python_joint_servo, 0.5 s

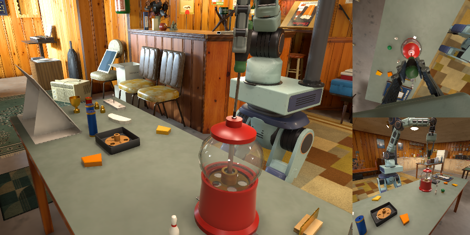R joints -23 22 14 73 -6 86 85, 460 278 442, 0 -1 -100, -74 -67 1, 30. Torso joints 379. Base. Camera 864 665 486, -51 -78 -36, -84 55 0
arm.servo_j([-0.410, 0.382, 0.244, 1.281, -0.099, 1.498, 1.478])
arm.gripper.move(0.030)
torso.move(0.379)
base.move(0.000, 0.000, 0.000)

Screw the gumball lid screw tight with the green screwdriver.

arm.servo_j([-0.401, 0.381, 0.248, 1.294, -0.090, 1.479, 1.552])
arm.gripper.move(0.000)
